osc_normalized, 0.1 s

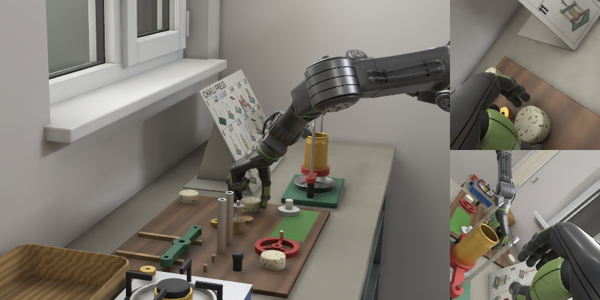R 549 -78 206, 11 58 -81, -15 81 56, 30, tips 15 25 124, 21 69 126, 4 69 125, -12 70 122, -28 72 109. L 529 289 37, 0 1 -100, -100 6 0, 62, tips 15 -9 125, 24 -86 126, 6 -86 125, -10 -40 66, -22 -39 59. Base. Camera -394 1657 588, 57 -78 -25, -80 -60 2

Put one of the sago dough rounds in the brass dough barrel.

[0.000, 0.000, 0.000, 0.000, 0.000, 0.000, 0.37, 0.000, 0.000, 0.000, 0.000, 0.000, 0.000, 0.000, 0.000, 0.000, 0.000, 0.000, 0.000, 0.000, 0.000, 0.000, 0.000, 0.000, 0.000, 0.000, 0.000, 0.000, -0.18, 0.000, -0.027, 0.006, 0.000, 0.021, 0.000, 0.000, 0.031, 0.000, 0.000, 0.000, 0.000, 0.000, 0.000, 0.000, 0.000, 0.000, 0.000]
